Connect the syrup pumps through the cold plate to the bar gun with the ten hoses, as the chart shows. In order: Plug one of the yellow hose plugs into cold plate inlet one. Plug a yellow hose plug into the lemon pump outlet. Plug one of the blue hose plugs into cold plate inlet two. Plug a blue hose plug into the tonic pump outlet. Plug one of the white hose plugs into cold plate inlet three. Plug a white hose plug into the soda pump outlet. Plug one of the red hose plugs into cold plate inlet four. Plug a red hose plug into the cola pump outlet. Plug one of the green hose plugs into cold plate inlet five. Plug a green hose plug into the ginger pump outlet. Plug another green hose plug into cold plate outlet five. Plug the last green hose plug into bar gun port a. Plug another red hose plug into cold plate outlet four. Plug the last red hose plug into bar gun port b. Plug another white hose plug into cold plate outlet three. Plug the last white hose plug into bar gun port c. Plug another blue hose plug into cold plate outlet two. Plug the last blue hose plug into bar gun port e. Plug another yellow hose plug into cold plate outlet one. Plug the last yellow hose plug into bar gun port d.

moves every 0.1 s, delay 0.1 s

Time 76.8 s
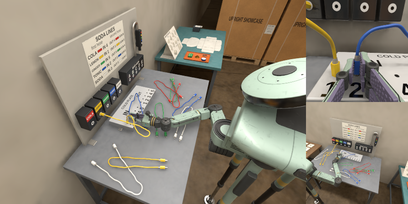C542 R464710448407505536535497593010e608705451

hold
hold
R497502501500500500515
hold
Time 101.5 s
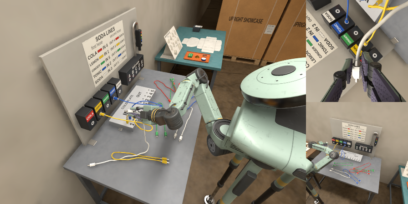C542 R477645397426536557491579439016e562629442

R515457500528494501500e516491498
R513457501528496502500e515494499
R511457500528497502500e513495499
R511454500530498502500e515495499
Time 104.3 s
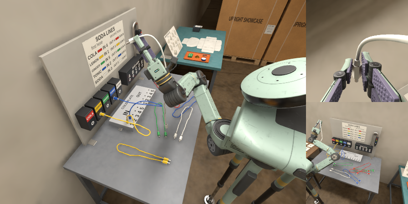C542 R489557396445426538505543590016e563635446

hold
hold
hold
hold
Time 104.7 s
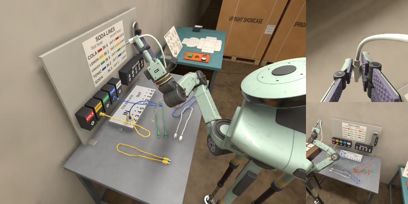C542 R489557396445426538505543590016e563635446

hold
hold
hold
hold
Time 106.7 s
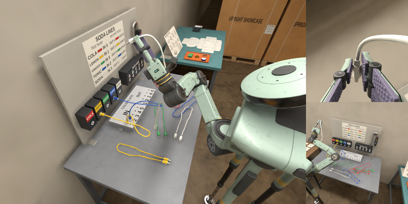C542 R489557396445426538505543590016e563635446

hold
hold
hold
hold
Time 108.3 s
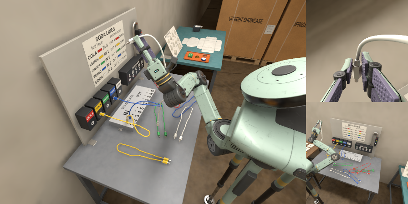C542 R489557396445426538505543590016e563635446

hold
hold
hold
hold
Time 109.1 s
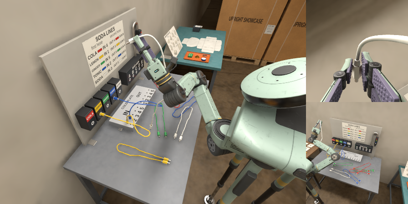C542 R489557396445426538505543590016e563635446

hold
hold
hold
hold
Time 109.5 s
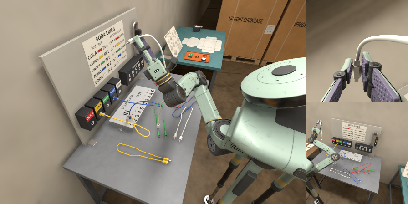C542 R489557396445426538505543590016e563635446

hold
hold
hold
hold
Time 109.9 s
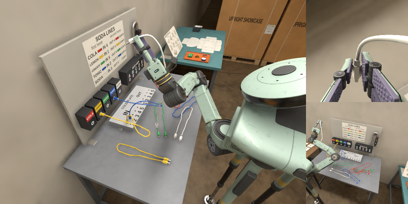C542 R489557396445426538505543590016e563635446

hold
hold
hold
hold
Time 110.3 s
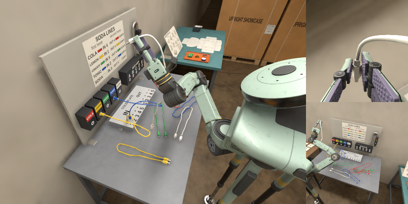C542 R489557396445426538505543590016e563635446

hold
hold
hold
hold
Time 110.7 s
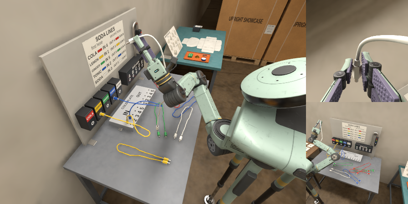C542 R489557396445426538505543590016e563635446

hold
hold
hold
hold
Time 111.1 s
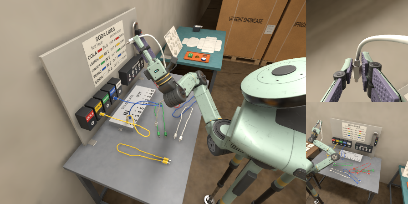C542 R489557396445426538505543590016e563635446

hold
hold
hold
R501504503e498508503
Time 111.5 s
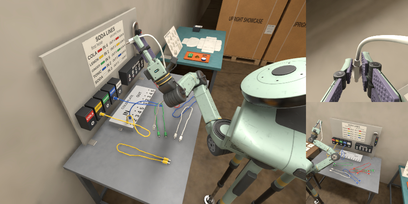C542 R489557396445426538505543590016e563635446

R502510508e495518507
R502520516e497532513
R503530522
R504540530
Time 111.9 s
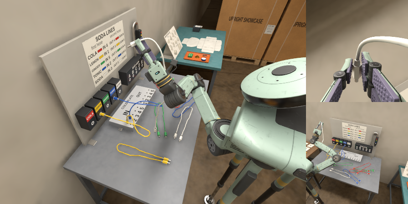C542 R489563400445426538505543590016e562642449

R506546536
R506550539
R505546536
R503528522
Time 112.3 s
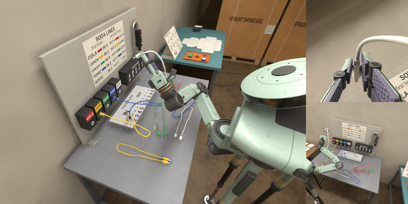C542 R492583415445425538505542590016e573663457

R501509507
R500501500
hold
hold
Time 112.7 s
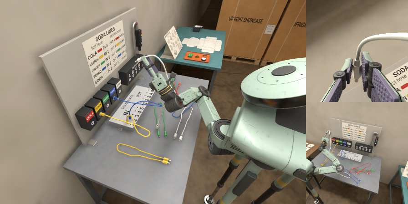C542 R492588419445426538505543590016e578671458

hold
hold
R503514521e521519502
R506528542e541540501
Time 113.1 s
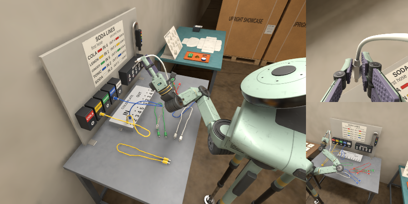C542 R493589421445426538505543590016e581673459

R509527557e548547497
R510515557e541536493
R509507553e535527493
R507502542e523515494
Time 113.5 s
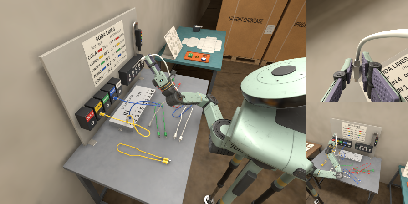C542 R496597444445425538505542590016e598690457

R505500530e514509496
R503501518e507505497
R500505509499500498500
R496511505499501496500
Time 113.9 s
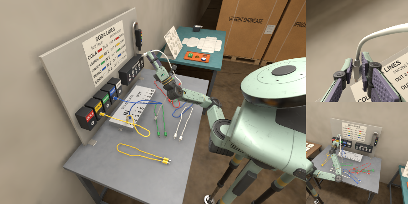C542 R498598453445426538505543590016e602692456

R492522505500502491500
R489533506500502487500
R485544509500503483500
R482552510500503480500
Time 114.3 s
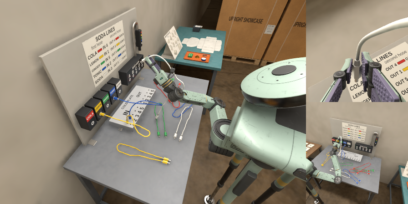C542 R494609455436434540513542590016e608692454

R482555511501503478500e530482494
R483558511501502477500e527475493
R485558510501501477500e525472493
R488558508501501478500e522471493
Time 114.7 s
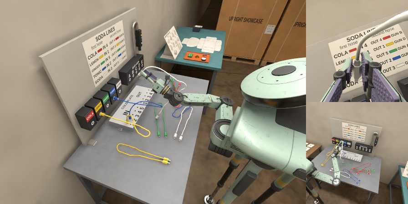C542 R486632460421456542529533590016e619687452

R491560507502500478500
R494561506502499477500
R497560506502499477500
R499560505503498477500
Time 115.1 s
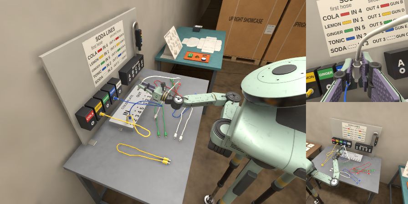C542 R483658463411481541537520591016e627677449

R500560504503497478500
R501560504502497479500
R500561502502497482500
R497558500502497486500
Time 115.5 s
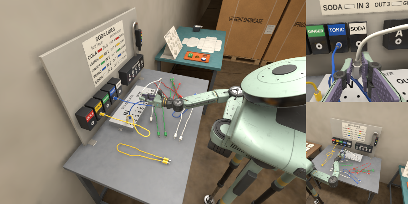C542 R483683464407507537537505593016e629664447

R484551496
R470538491
R463522488500500499500
R465507489
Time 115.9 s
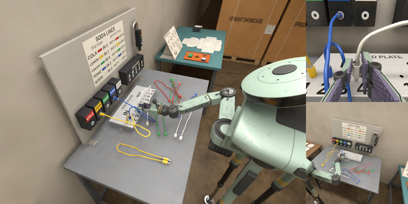C542 R475703462408515535535500594016e620670452

R474500491
R484499494
R492499497
hold
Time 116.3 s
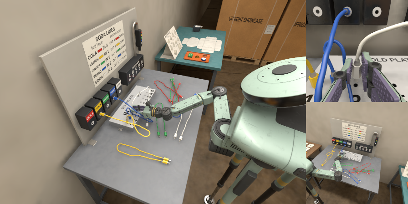C542 R465703459408516535536500593016e608671456

hold
hold
hold
hold
R499503499501500499500
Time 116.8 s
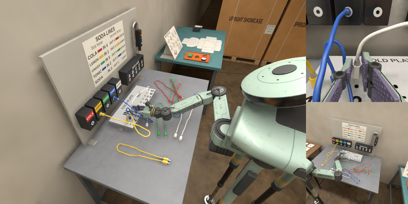C542 R465703459408516535536500593016e607670456

R500507498502500498500
R500508498
R500506499
R499505500
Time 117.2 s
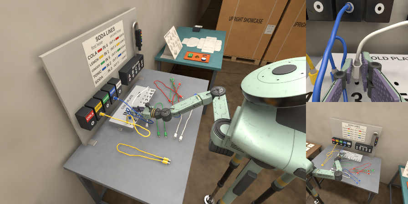C542 R465706459408517536536498593016e606671456

R499506500501500500500
R500507499
R500508499500500499500
R499512500499500498500
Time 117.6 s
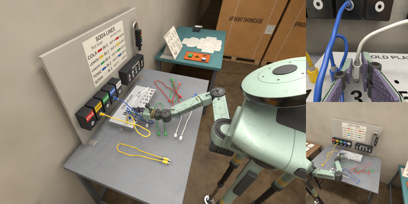C542 R465707459408516536536497593016e606673456

R498516500498500496500
R497520500497500494500
R497516500497500494500
R498517500497500495500
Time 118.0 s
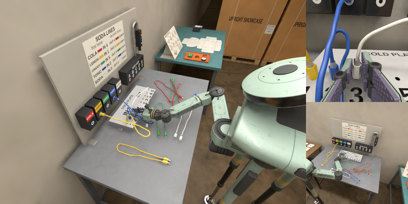C542 R465709459409519536536496593016e605672457

R498516500
R499510499499499499500
R500503499500499503500
R500502499500500503500
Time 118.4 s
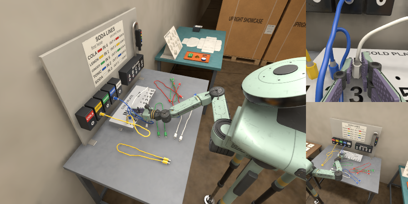C542 R465710459408517536536497593016e606674457

hold
hold
R499505499499499498500
R498508499499499497500
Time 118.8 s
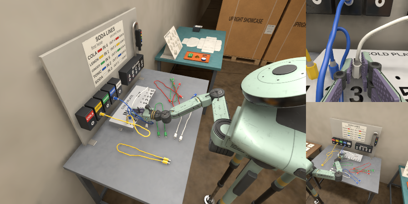C542 R465710459408517536536497593016e606674457

R498513500498500495500
R498517500497500494500
R497518500496500493500
R496515500496500493500
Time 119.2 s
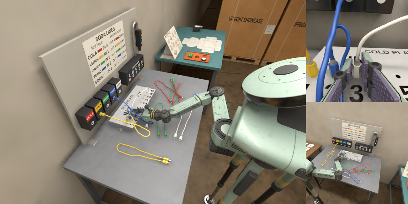C542 R465711459409520536536496593016e605672457

R496513500496500493500
R496513501497500494500
R497514500498499497500
R498513500499499501500
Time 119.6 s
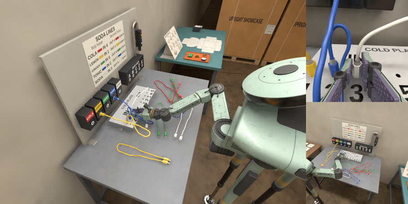C542 R465711459410525536536496593016e603666457

R499507499501500505500
R500500499502500506500
R499498499501500504500
hold
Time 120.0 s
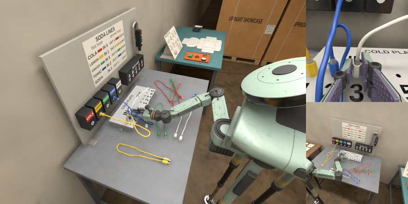C542 R465711459409518536536497593016e606674457

hold
R499498499501499502512
hold
hold
